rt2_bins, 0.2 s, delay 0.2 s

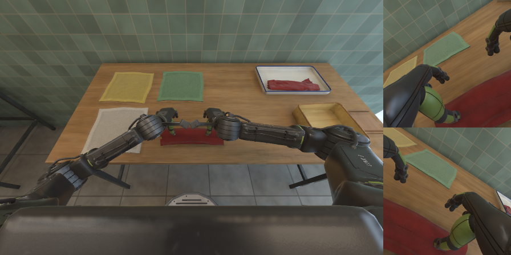R 451 -71 53, 14 15 -98, 99 -1 14, 72, tips 15 3 124, 23 90 125, 6 90 126, -10 40 66, -21 39 60. L 452 78 53, 14 -16 -98, -99 1 -14, 72, tips 15 -3 124, 23 -90 126, 7 -90 125, -10 -40 66, -21 -40 59. Base. Head 0 57. Camera 92 0 586, 54 0 -84, 0 -100 0

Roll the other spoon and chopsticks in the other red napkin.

0 128 128 128 128 128 128 64 128 128 128 128 128 128 128 128 128 128 128 128 128 128 128 128 128 128 128 128 128 64 128 128 128 128 128 128 128 128 128 128 128 128 128 128 128 128 128 128 128 128
